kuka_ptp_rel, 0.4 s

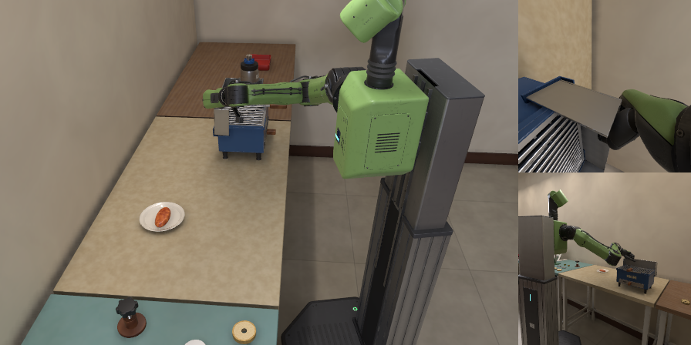R joints 0 62 117 -92 1, 428 -560 205, -21 -86 -47, 98 -19 -8, 0, tips 15 41 123, 17 53 124, 7 45 62, -10 43 56. Torso joints 723. Base. Camera 451 959 945, -9 -81 -57, -99 12 -1

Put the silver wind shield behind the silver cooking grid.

PTP_REL {A1 0.47, A2 -0.57, A3 -0.87, A4 0.78, A5 -0.29}
GRIP(0.5)
SET_thumb({thumb_x 1.0, thumb_y -4.6, thumb_z 2.8})
SET_index({index_x -1.0, index_y 4.3, index_z 2.9})
